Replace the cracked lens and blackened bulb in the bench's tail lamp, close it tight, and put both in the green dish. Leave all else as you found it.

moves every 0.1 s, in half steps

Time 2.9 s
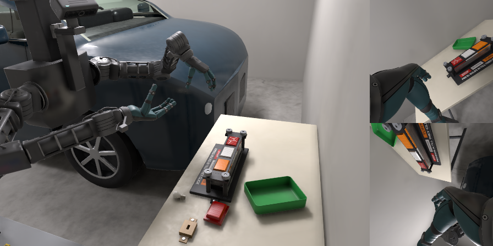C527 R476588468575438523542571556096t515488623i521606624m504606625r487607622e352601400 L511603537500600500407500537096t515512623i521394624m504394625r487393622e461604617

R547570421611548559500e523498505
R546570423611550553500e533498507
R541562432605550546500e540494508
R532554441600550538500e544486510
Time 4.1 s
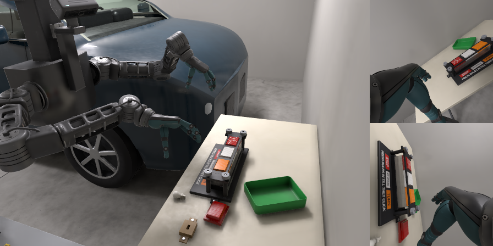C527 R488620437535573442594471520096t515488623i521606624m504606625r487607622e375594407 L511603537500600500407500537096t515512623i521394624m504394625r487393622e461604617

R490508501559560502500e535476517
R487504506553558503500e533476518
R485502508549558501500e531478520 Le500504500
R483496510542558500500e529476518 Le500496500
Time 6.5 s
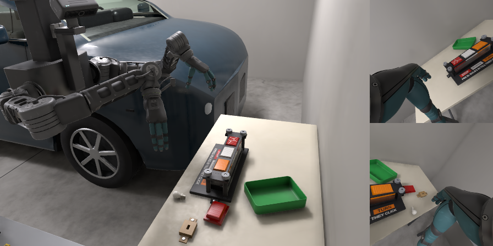C527 R472615447500600500518500402096t515488623i521606624m504606625r487607622e393578421 L511602537500600500407500537096t515512623i521394624m504394625r487393622e461604617

R500494500e498486500 L500494500e500494500
R500480500e498472500 L500480500e500480500
R500462500e500462500 L500464500e500464500
R500450500e500456500 L500450500e500454498
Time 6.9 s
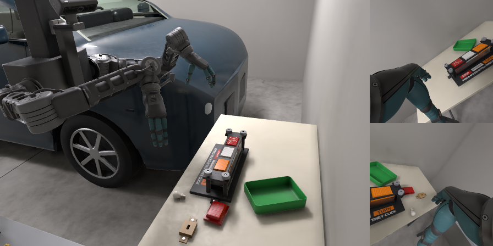C527 R472610447500600500518500402096t515488623i521606624m504606625r487607622e393573421 L511597537500600500407500537096t515512623i521394624m504394625r487393622e461600617

R500444500e500450502 L500444500e502448498
R500452500e500454502 L500452500e502454498
R500462500e500462500 L500462500e500462500
R500464502e500462500 L500462500e500462500
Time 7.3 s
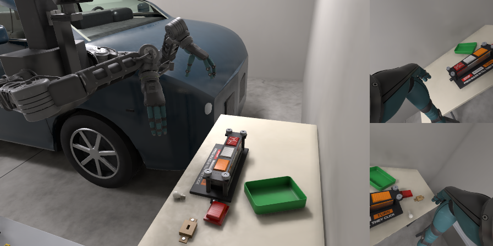C527 R472600447500600500518500402096t515488623i521606624m504606625r487607622e393564421 L511587537500600500407500537096t515512623i521394624m504394625r487393622e461590617

R500464500e500462500 L500462500e500462500
R500472500e500466498 L500472500e498468502
Re500480498 L500488500e497482505
hold
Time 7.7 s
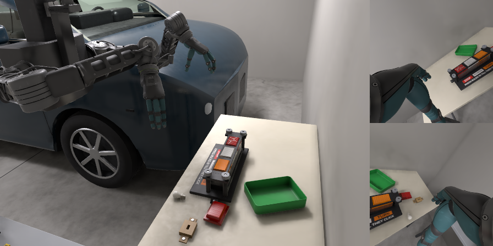C527 R472596447500600500518500402096t515488623i521606624m504606625r487607622e393557421 L511583537500600500407500538096t515512623i521394624m504394625r487393622e461584617

hold
hold
hold
B502500500
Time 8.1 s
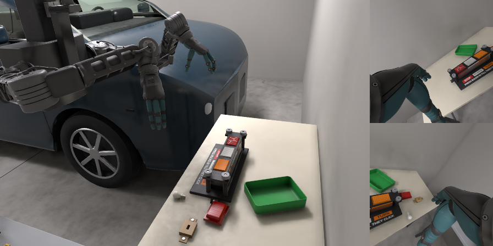C527 R472596447500600500518500402096t515488623i521606624m504606625r487607622e393558421 L511583537500600500407500537096t515512623i521394624m504394625r487393622e461584617

B510500500
B523500500
B537500500
B549500500
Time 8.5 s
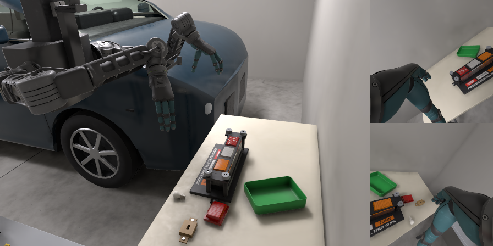C527 R482596443500600500518500402096t515488623i521606624m504606625r487607622e400558418 L520583533500600500407500537096t515512623i521394624m504394625r487393622e468584614

B558500500
B563500500
B564500500
B561500501
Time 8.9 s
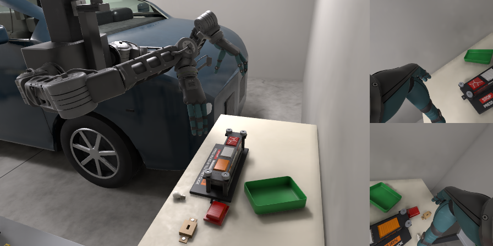C527 R506595433500600500518500402096t515488623i521606624m504606625r487607622e424558408 L545583523500600500407500537096t515512623i521394624m504394625r487393622e492584605

B554500501
B544500500
B531500500
B516500500
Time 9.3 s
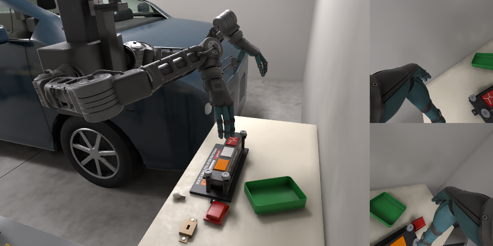C527 R522595427500600500518500402096t515488623i521606624m504606625r487607622e442558401 L561582516500600500407500537096t515512623i521394624m504394625r487393622e509584597

hold
hold
hold
hold
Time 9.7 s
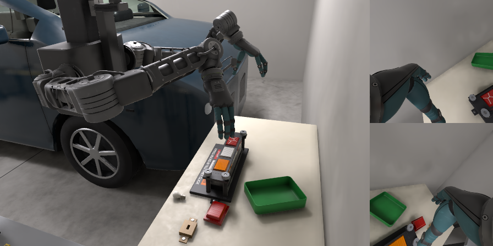C527 R522596427500600500518500402096t515488623i521606624m504606625r487607622e443558401 L560583517500600500407500537096t515512623i521394624m504394625r487393622e510584597

hold
hold
hold
hold
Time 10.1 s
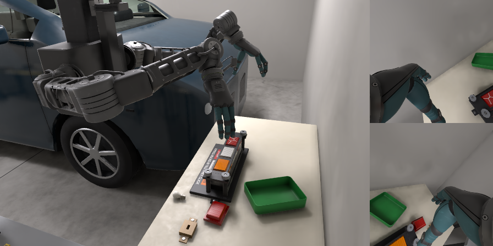C527 R522596427500600500518500402096t515488623i521606624m504606625r487607622e443558401 L560583517500600500407500537096t515512623i521394624m504394625r487393622e510584597

Li501500500r500511501
Li502500500m501500500r500542494
Li502500500m502500500r502563467
Lr503550448
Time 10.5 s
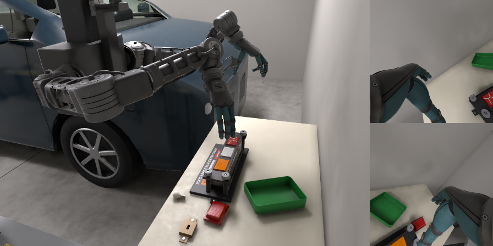C527 R522596427500600500518500402096t515488623i521606624m504606625r487607622e443558401 L560583517500600500407500537096t515512623i523395624m505394625r488450602e510584597

Lr503523456
Lr501504479
Lr500500492
hold
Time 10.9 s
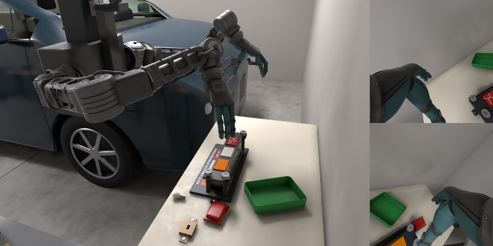C527 R522596427500600500518500402096t515488623i521606624m504606625r487607622e443558401 L560583517500600500407500537096t515512623i523394624m506394625r490460568e510584597

hold
Ri501500500r500489501
Ri502500500m501500500r500458494
Ri502500500m502500500r502437467
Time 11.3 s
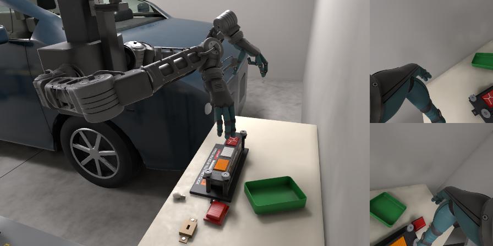C527 R522596427500600500518500402096t515488623i522605624m505606625r487577620e443558401 L560583517500600500407500537096t515512623i523394624m506394625r490460567e510584597

Rm502500500r503450448
Rr502478458
Rr501496480
Rr500499493
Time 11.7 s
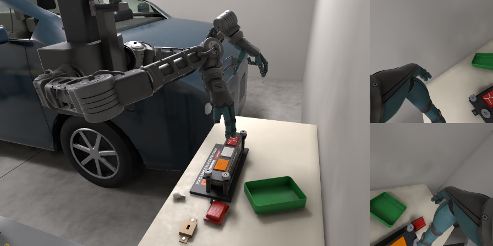C527 R522596427500600500518500402096t515488623i523606624m506606625r490540571e443558401 L560583517500600500407500537096t515512623i523394624m506394625r490460567e510584597

Rt500501500i501499500m500499500r500500494 Lt500499500i500501500m500501500
R500516500500506500500t500512501i500485501m500488500r500501496e500494502 L499506496500512500500t500488501i500515501m500512500
R500542500500514500500i500485501e505490507 L497518490500532500500
R500574502500524500500t500514501i500487500m500488500e512488514 L493534483500558500500t500486501i501513500m500512500
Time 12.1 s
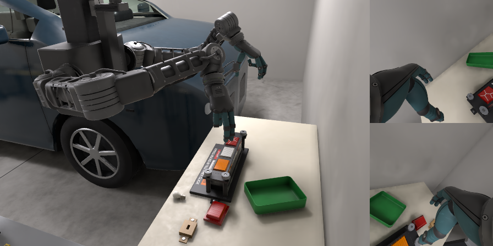C527 R522601427500600500511500401079t515499624i523591625m506595625r490540566e443557401 L560585515500600500414500551080t515501624i523409625m506405625r490460567e510585598

R498602502502534500500t500511500i500489500m500488500e520484523 L490544475500580500500t500489500i501511500m500512500
R498614500502540500500t500512500i500488500m500488500e527488531 L492550471500590500500t500488500i500512500m500512500
R500610498500540500500t500512500i500495500m500488500e531510532 L492550471498590500500t500488500i500505500m500512500
R500588498500530500500t500505500i500495500m500495500e525526523 L492548471498590500500t500495500i500505500m500505500
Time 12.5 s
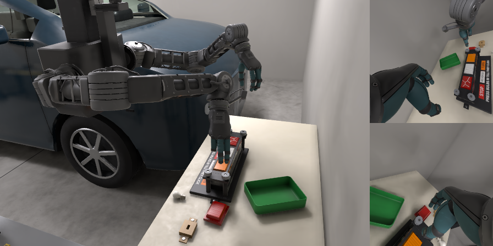C527 R522624427500600500484500401053t515513624i523581625m506581625r490540566e448555407 L558595509500600500460500592053t515487624i524419625m506419625r490460567e508590598

R498564500500516500500t500503500m500495500e516530512 L492550471500590500500t500497500m500504500
R500534498500506500500t500503500e507516505 L490550469500590500500t500497500r500500499
R500514500500502500500t501517498i500492499m500491498r500500498 L490552469500592500500t501484498i499508499m500509498r500500497
Rt500506499i500496499m500496499r500500499 L492552469500598500500t500494499i500504499m500504499r500500499
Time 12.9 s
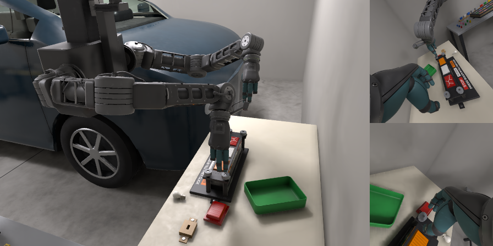C527 R521630427500600500479500402036t516523624i523574625m506574624r490540565e450559409 L556606503500600500525500597037t516478624i523426625m506425624r490460565e510593588

R500500500t500497500i500502500m500502500r500500501 L492554469500602500500t500503500i500498500m500499500r500500501
Rr500500501 L489554467500600498500
L491554467500598498500
L492550471500594500500i500499500
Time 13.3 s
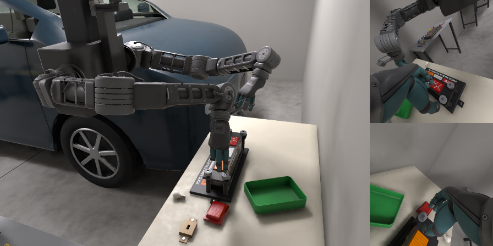C527 R521630427500600500479500402046t515516624i523578625m506578625r490540566e450559409 L554617496500600500582500557047t515484624i524422625m506422625r490460566e512589566

L490544473500586500500e495442396
L493534481500572498500e490440417
L498524488500556498500e485444425
L499518492500542500500e480456434
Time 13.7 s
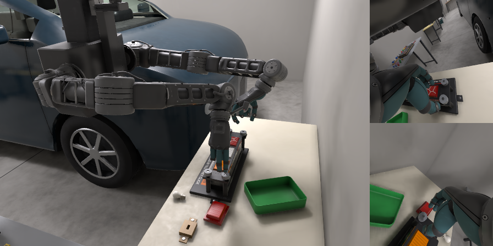C527 R521630427500600500479500402047t515516624i523578625m506578625r490540566e450559409 L553624493499600500599501512047t515484624i524422625m506422625r490460566e510578547

L501520492500524500500e481478450
L499524492500510498500e490498471
L499518496e494506487
L500508498
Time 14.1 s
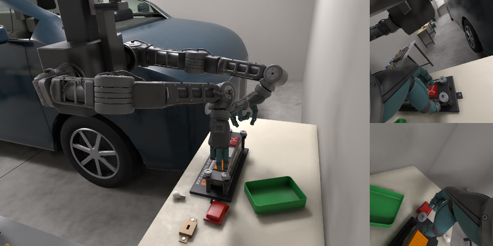C527 R521630427500600500479500402047t515516624i523578625m506578625r490540566e450559409 L553627491500600500600500504047t515484624i524422625m506422625r490460566e508575540

L502506500500500500500
hold
R500500500
L500500500
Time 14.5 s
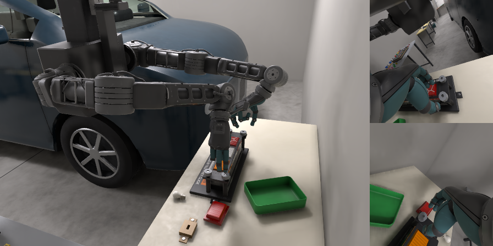C527 R521630427500600500479500402047t515516624i523578625m506578625r490540566e450559409 L553628491500600500600500504047t515484624i524422625m506422625r490460566e507575539

hold
hold
R507518491t500506500i500495500m500496500 L501514508t500495500i500505500m500504500
R512538484 L502530516
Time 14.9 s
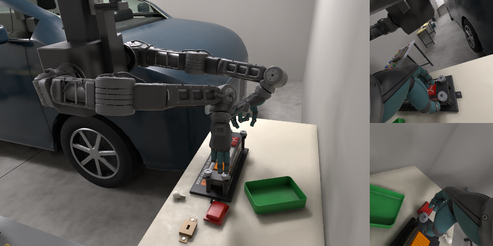C527 R522633426500600500479500402042t515519624i523575625m506576625r490540566e451560409 L553630492500600500600500504043t515482624i524425625m506424625r490460566e508576540

R508546489i500495500m500496500 L501538518t500495500m500504500
R503540495t500504500i500495500m500496500 L499538510t500496500i500504500m500504500
R500524498t500503500i500496500m500496500 L501534504t500496500i500504500m501504500
R500510500500502498500t500503500i500496500m500496500 L500528500t500496500i500504500m501504500
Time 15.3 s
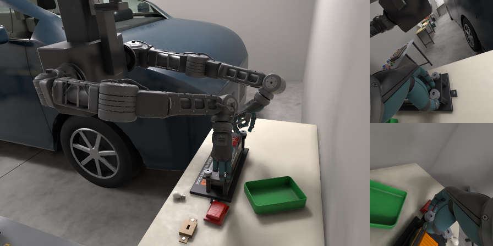C527 R523640425500600500479500402032t515524624i523570625m506571625r490540566e452564410 L553637494500600500600500504033t515477624i524430625m506429625r490460566e508580543

Rt500504500i500496500m500496500 L500516500t500496500i500504500m500504500
R500500500500500500500i500496500m500496500 Lt500496500i500504500m500504500
Rt500504500i500495500m500496500 Lt500496500i500504500m500504500
Rt499504500i500495500m500496500 L500500500500502500500t500496500i500504500m500504500
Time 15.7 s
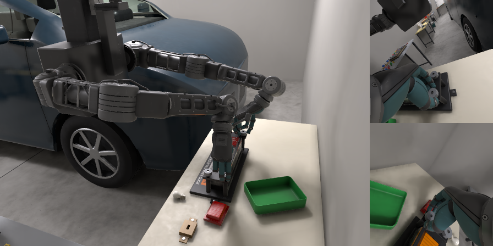C527 R523640424500600500478500402023t516528624i524565626m506566625r490540566e452564410 L553638494500600500600500504024t515472624i524434625m507434625r490460566e508581542

Rt499504500i501500500m500496500 Lt500496500i500499500m500505500
Rt500499500i500501500m500496500 L502500500500500500500t500496500i500499500m500499500
R500500502t500501500i500498500m501500500 Lt500496499i499503499m500501499r500500499
Rt501509498i499494499m500497499r500500499 Lt500491498i499506499m500505498r500500497
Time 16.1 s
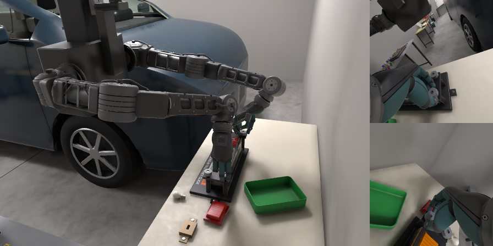C527 R523640424500600500478500402022t515528625i524565626m506565625r490540566e452564409 L553639494500600500600500504021t516470624i524434625m507434625r490460566e507581541

Rt501515496i499491498m500495498r500500497 Lt500491497i499507499m499507498
Rt501511497i499493498 Lt501489496i499507498m499507497r500500497
R502500500500492500500t501512496i499492497m500494497r500500497 L500500500500496500500i499507498r500500497
R502500500500458500500t501511497r500500497 L500500500500472500500t501488497i499508498m500507498r500500497
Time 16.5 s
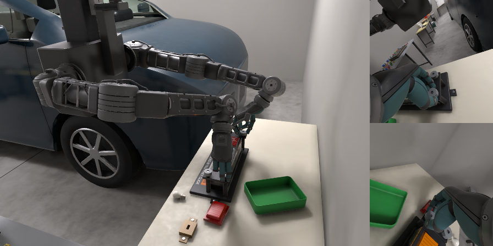C527 R523640425500600500483500401019t515530624i524564625m506564625r490540562e451564409 L553639494500600500600500506019t515470624i524435625m506436624r490460562e508581542

R502498500500420500500e459474455 L500498500500446500500r500500497e529516593
R502498500498400500500t501513496r500500497 L500498500500428500500t501487496i499508498r500499497
R502496500498396500500t502514496i498492498e437476442 L500500500500420500500t501485496i499509498m500507498
R502496500500396500500t502516495i498491498m500493498r500501497 L500500500500412500500t502482494i498509497m500507497r500499498
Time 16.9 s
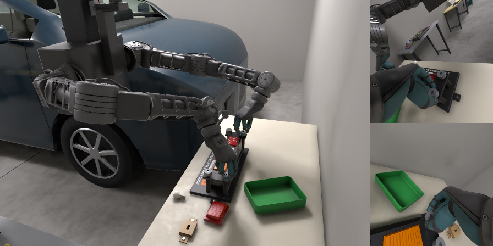C527 R523640425499600500551500414019t515530624i524564625m506564625r490540559e441560399 L553639494500600501583499555018t515470624i524436625m506437625r490459558e513585563

R502496500500396500500t502517495e428486446 L500500500500408500500r500499498e503516619
R502498500500398498500i499490497r500501498 L500500500498406500500
R502498500500402498500r500501498e438494462 L500500500498406500500r500499499
R502498500500408500500t502518494 L500500500500410500500
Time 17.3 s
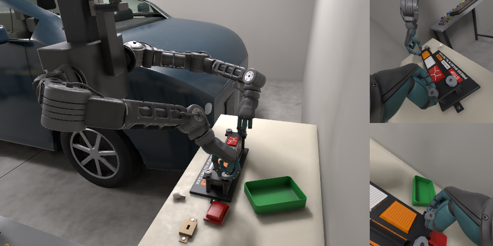C527 R523640425500600500595500469018t515530624i524563625m506563625r490542556e427558389 L553639494500600501531499595018t515469624i524436625m506437625r490458556e512587586

R502498500498416500500 L500500498500416500500e490486568
R502498500500426500500 L500500498498424500500
R502498500500432500500 L502500500498430500500
R502498500500438498500 L502500500500434500500
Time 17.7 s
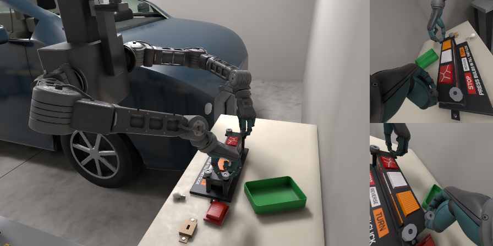C527 R523640425499600500598501521018t515530624i524563625m506563625r490542556e422558386 L553638494500600500479500598018t515470624i524436625m506437624r490458556e510585597

R504498499500442498500e491534491 L502498498500438500500
R502498498498442500500 L502500498500438500500
R502498498498438500500 L502500500500434500500
R502498498498434500500 L502500500500428500500
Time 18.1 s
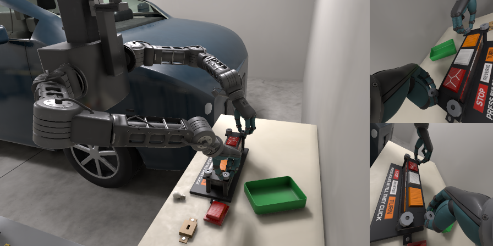C527 R523640425500600500581500559018t516530624i524563625m507563625r490542556e421565385 L553638494500600500438500578018t514470624i524436625m506437624r490458556e510583599

R502498500500430500500 L502500500500422500500
R502500500498424500500 L502500500500412500500e510504460
R502500500498416502500 L504500499500404500500
R502500500498410502500 L504500499500396500500
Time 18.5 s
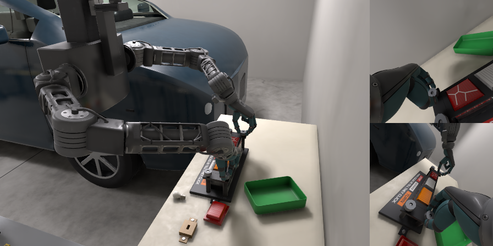C527 R523639425500600500537500593018t516530624i524564625m507563625r490542556e429574389 L553638494500600500403500526018t514470624i524436625m506437624r490458556e511584592

R500500500498404502500e579518557 L504498499500392500500e512512413
R500500500498402500500 L504498499500390500500
R500500502498400502500 L504498499502390500500
R498502502496400503500e588498593 L502500500502390500500e495510398
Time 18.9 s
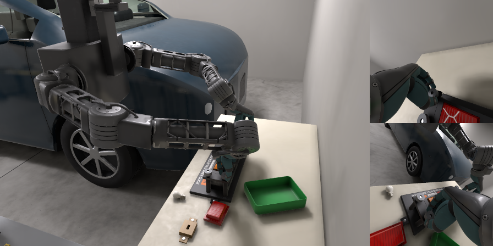C527 R523639424501600501469499595018t516530624i524564625m506563625r490542556e445577402 L553638494500600500413500450018t514470624i524436625m506437624r490458556e513587574

R498502502496402503500 L502500500502392500500t504481494i499509498m500506498r500499499e496480400
R498500502496428503500 L502498502502422500500e496470432
R498500502496466503500 L502498502500462500500
hold
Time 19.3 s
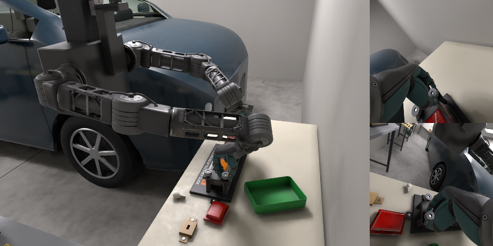C527 R523639424501600501434500575018t516530624i524563625m506563625r490542556e456576417 L553638494501600500444501417018t514470624i524437625m506437625r490457555e512584559

Rt500517495r500501500
Rt500514496i498492498m500495498 Lt504483495i498508497m500506498
Rt500506498i499496499m500498499 L502500502500502502500t502492498i499504499m500503499
Rt501500500i500501500m500501500r500499500 Lt500501500i500499500m500499500e502486502
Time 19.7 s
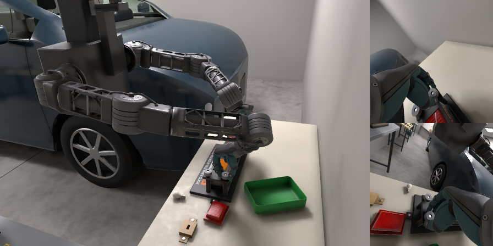C527 R523639425500600500434500575019t516528624i524563625m506563625r490543556e456576417 L553638494500600501444501417019t515471624i524436625m506437625r490457555e512584559

Rt500498500i500503500m500503500 Lt500502500i500497500m500497500
Rt500497500i500505500m500505500 Lt500504500i500495500m500495500e503482504
R500502500500530500500t499494500i500507500m500508500r500499503 L500500500500532500500t500506500i500493500m500493500r500501503e510462525
R500500498500572500500t499494500m500506500r500499505 L502498500498578500500t501506500i500495500r500501505
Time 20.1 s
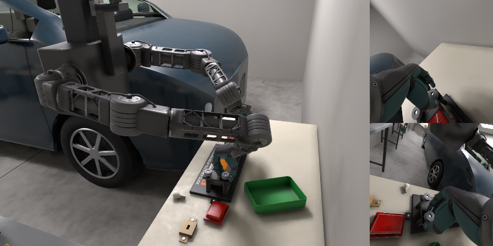C527 R523639425500600500445500584031t516523624i524570625m506569625r490541557e455576415 L553638494501600500431501427031t514476624i524430625m506431625r490457557e513579561

R499498496502598500500t499497500i500503500r500500507e421494400 L500500500500608502500t501503500r500501505e510464596
R500498498502606498500r500499506 L496502501500616502500r500501505
R500498498502608498500t500501500r500499505e404488411 L498502500500616502500r500501505
R500498498504608497500 L500502502498616502500r500501504
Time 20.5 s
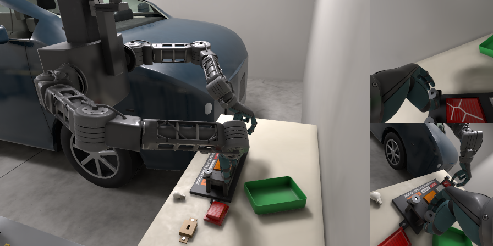C527 R523639424500600499517501599034t515522624i524571625m507571625r490540565e438575396 L553638494500600501400500501035t515478624i524429625m506429625r490459564e515574581

R500498498504602497500e417474441 L500500500498612500500r500501503
R500498500504594497500 L500498500498608500500
R500498500502586498500 L500498500498598500500
R500498500502578498500e463452483 L502498500498588500500
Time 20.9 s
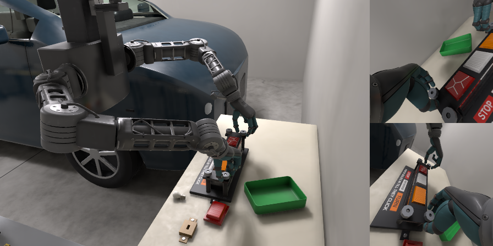C527 R523639424500600499574501568034t515522624i524571625m507571625r490540566e424569386 L552638494500600501427499568035t515478624i524429625m506429625r490460566e512573596

R500496502502570498500 L502498500498578502500
R500498502502564500500 L504498499498570500500
R500498502502560500500 L502498498498564500500
R500500502502558500500e500482502 L500500500498560500500e503512492
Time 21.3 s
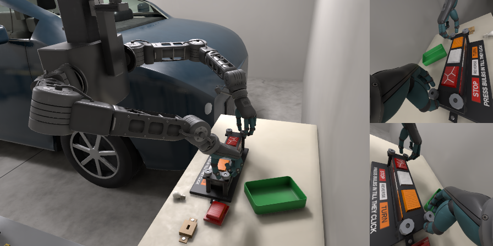C527 R523639425500600499596500529034t515522624i524571625m507571625r490540566e422558386 L553638494500600500468500595035t515478624i524429625m506429625r490460566e511574599

R500500500502558500500 L500502500500562500500
R500502498502566500500 L500500500500566500500
R502498500502572500500 L500500500500572500500
R502498502502582500500 L500500498500582500500
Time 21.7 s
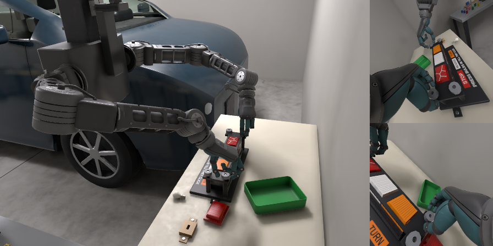C527 R523639424499600500598501481034t515522624i524571625m507571625r490540566e423558387 L553638494500600500516500599035t515478624i524429625m506429625r490460566e512579593

R502500502502594500500 L500500500500592500500e513518419
R502500500500604498500 L500500498500600500500
R502500500500610498500e574508548 L502498500498602500500
R500500500502612500500e579508557 L500502500500600500500e500492375
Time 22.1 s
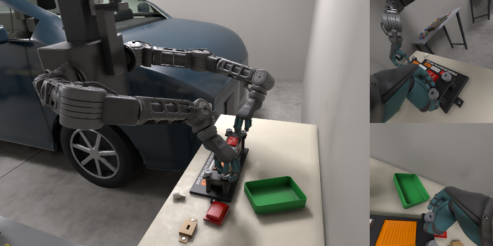C527 R523639424501600500560500420034t515522624i524571625m507571625r490540566e435560394 L553638494499600499576501565035t515478624i524429625m506429625r490460566e514582574

R500500502502614502500 L500500500500598500500
R500500502502614502500 L502498500502592498500
R498502502502610502500e564526566 L500500500502584498500
R498502502500576502500 L500500500502556498500
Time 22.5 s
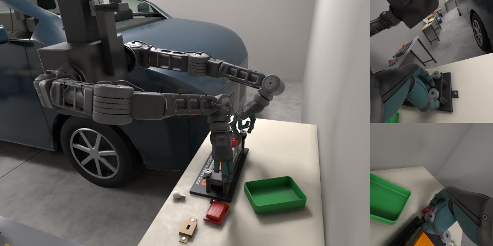C527 R523639424500600500486500401034t515522624i524571625m507571625r490540566e449564406 L552638494499600499600501508035t515478624i524429625m506429625r490460566e510580548

R498500502500534500500
hold
R498502500500500500500
hold
hold
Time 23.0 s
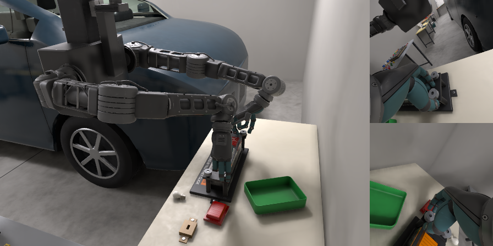C527 R523639425500600500479500402034t515522624i524571625m507571625r490540566e451565409 L553638494500600500600500504035t515478624i524429625m506429625r490460566e509580543

Rt500505500i500495500m500496501 L500500500500502500500t500495500i500505500m500504500
hold
Ri500494500m500495500 Lt500495500i500505500m500504500
Rt500504500i500494500m500494500 Lt500496500i500505500m500504500
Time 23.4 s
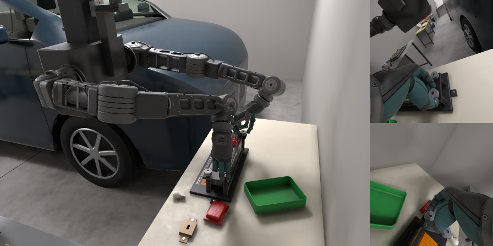C527 R523639425500600500479500402024t515527624i524566626m506567625r490540566e451565409 L553638494500600500600500503025t515473624i524434625m506433625r490460566e508580543

R502500500t500504500i500494500m500494500 Lt500496500i500505500m500504500
R502500500500502500500t500504500i500499500m500495500 Lt500499500i500505500m500504500
R500500500500500500500t500503499i499498499m500499499 Lt500501500i499500500m500504501
R500502502500492500500t501509497i499495498m500497497r500500498 L502500502500494500500t500499499i499502499m501500500
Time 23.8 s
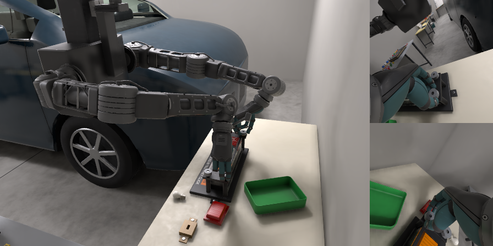C527 R523639424500600500479500402021t515528624i524564626m507564626r490540566e451565409 L553638494500600500600500503022t515473625i524436626m506437626r490460566e508580543

R502500500500454500500t501512496i499493498m499495497r500500497 L502502502500466500500t500492498i499504499m500501499r500500499e518496554
R502500500498414500500 L500502502502436500500t501488497i499507498m500504497r500500497
R502498500498392500500i499493498m500494498r500500497 L500500502502416500500t501488497i499508498
R502498500498388500500t501513497i499492498r500500497e428478435 L500500500500408500500t503488497i499508498m500506498r500500497
